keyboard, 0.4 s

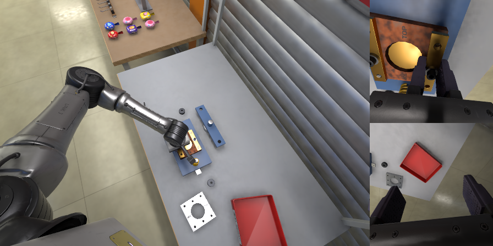R 437 373 -43, 0 100 0, 84 0 -54, 94. L -32 729 208, 0 100 0, -91 0 -41, 20. Base. Head 33 66. Camera 799, 0 91 41, 100 0 0

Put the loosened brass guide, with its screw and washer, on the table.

L> r8 x10
